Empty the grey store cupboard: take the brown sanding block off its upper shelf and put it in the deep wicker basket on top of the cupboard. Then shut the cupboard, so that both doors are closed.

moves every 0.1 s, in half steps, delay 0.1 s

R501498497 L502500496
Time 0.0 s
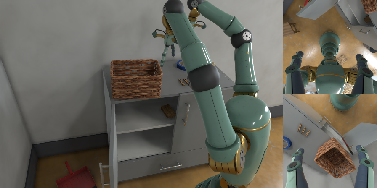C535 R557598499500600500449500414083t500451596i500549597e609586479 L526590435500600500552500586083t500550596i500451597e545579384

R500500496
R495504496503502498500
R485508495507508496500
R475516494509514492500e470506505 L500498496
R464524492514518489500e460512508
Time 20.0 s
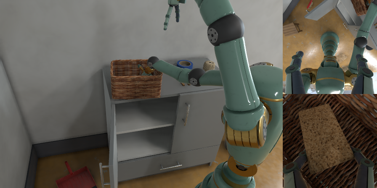C535 R502674526461588528559500581059t500462597i500532597e569632475 L525557435499600500552500586083t500550596i500451597e553547388

R503516493
R504512495
R504508495
R504504495
Rt500527497
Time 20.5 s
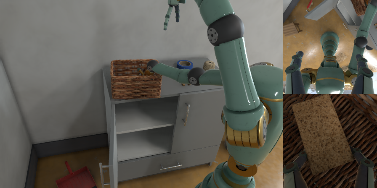C535 R502678526461588528558500581059t500462597i500532597e568631475 L525557435499600500552500586083t500550596i500451597e553547388

R506496494499502498500
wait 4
Rt500516500i500480498
Rt500501500i500498500
Rt500498500i500502500
Rt500496500i500503500
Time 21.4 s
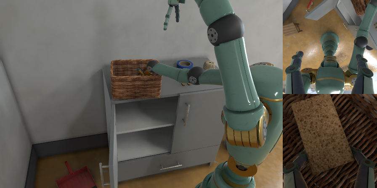C535 R502678526462588528559500581062t500461596i500534597e568630475 L525557435499600500552500586083t500550596i500451597e553547388

Rt500493499i500509500
Rt500492499i500512500
Rt500495500i500509500
Rt500499500
hold
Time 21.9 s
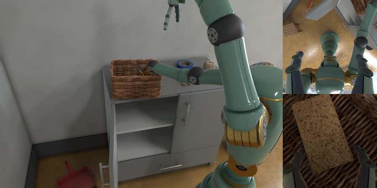C535 R502678526462588528559500581080t500454596i500546597e568630475 L525557435499600500552500586083t500550596i500451597e553547388

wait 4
R508476497502498503500 L489518493502496499500
R510454501504498507500 L474540488503492501500e479496471
R513436499506500510500 L462558484504488502500e463500457
R516422495506500513500 L453570482505486504500e449508454
R518412491509498514500e523524507 L448580481505486504500e441516455
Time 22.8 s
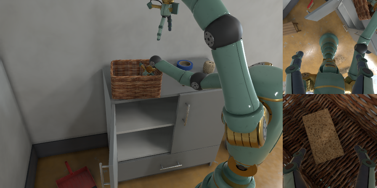C535 R504663526454583531558502581080t500454596i500546597e573639475 L516572433498600503543498590083t500550596i500451597e547546379

R517408489512500516500 L446582482505484504500e437526460
R516408485511500517500 L447584484507484503500e433534465
R519414481512500516500 L447584484507486503500e430542468
R518424479511502514500 L447584484505486504500e432550472
R514434481510502512500 L447584484505484504500e435558475
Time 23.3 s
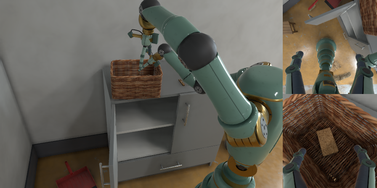C535 R508642522444573539558501581080t500454596i500546597e577644475 L502593429495600507531495595083t500550596i500451597e529556368

R514446484509500511500 L447586484506484501500e441560478
R512456485508500509500 L450586484506486501500e454554484
R508474490 L453586485507486503500e459552488
L453586485507486503500e461554491
L453586485504488502500e467552497
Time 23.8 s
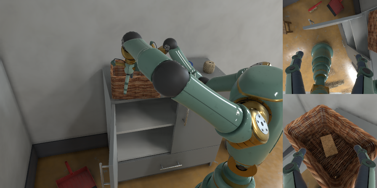C535 R510633519440567543559500581080t500454596i500546597e578644475 L487616426492599512518489598083t500550596i500451597e517570362

L453588485504488502500e469556500
L455588486507486503500e470562498
L456590487506488501500
L458590486506488501500
L459590488506488501500
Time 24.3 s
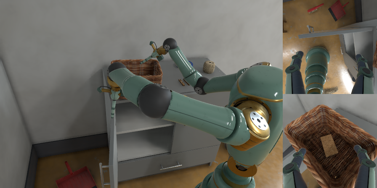C535 R510633519440567543559500581080t500454596i500546597e578644475 L474642423489598515506485599083t500550596i500451597e510585362

L462590489506490501500
L466592491504490502500
L469594491504490502500
L470594490504492502500
L476594492504492502500
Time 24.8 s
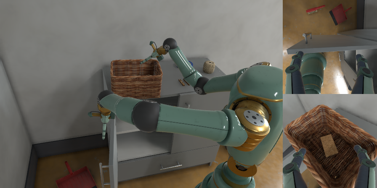C535 R510633519440567543559500581080t500454596i500546597e578644475 L464668420486597518497481598083t500550596i500451597e506602366

L481594493503494501500
L490588495503496501500
L496578498503496501500
L503564498
L508552497
